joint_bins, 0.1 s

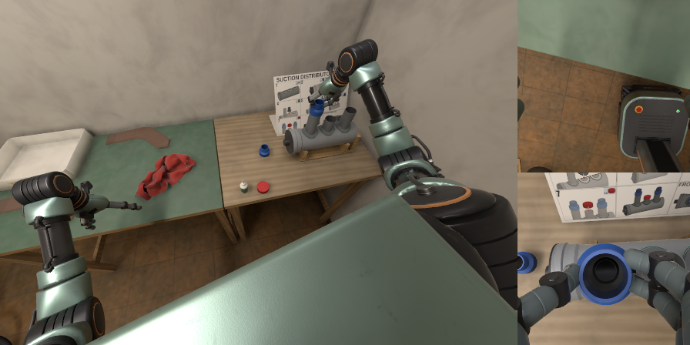R joints 29 49 97 44 -96 105, 581 -501 293, 45 -11 -89, -21 -98 1, 31, tips 0 -24 144, 12 23 145, -12 24 146. L joints 20 21 96 22 -111 92, 520 350 120, 9 0 -100, 0 -100 0, 126, tips 0 75 145, 12 -74 147, -12 -74 147. Torso joints 815. Base. Head -24 56. Camera 118 -29 714, 51 -23 -83, -41 -91 0

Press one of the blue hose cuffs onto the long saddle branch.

127 128 128 128 129 128 32 128 128 128 128 128 128 128 128 128 128 128 128 128 128 128 255 128 128 128 128 128 128 128 128 128 128 128 128 128 128 128
